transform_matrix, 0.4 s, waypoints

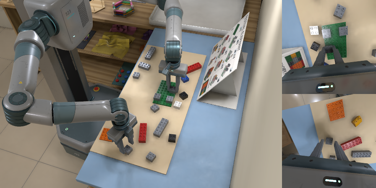R 590 -425 50, 0 0 -100, 22 97 0, 46. L 648 -30 33, 0 0 -100, -99 -11 0, 30. Camera 1011 -942 1142, -34 56 -76, 90 43 -8
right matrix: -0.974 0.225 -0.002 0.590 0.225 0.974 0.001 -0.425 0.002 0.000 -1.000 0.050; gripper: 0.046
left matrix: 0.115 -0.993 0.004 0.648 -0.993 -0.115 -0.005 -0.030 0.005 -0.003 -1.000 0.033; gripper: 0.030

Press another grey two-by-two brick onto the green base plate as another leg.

right matrix: -0.972 0.233 -0.002 0.591 0.233 0.972 0.002 -0.424 0.002 0.001 -1.000 0.051
left matrix: 0.114 -0.993 0.003 0.647 -0.993 -0.114 -0.004 -0.030 0.004 -0.003 -1.000 0.027; gripper: 0.020
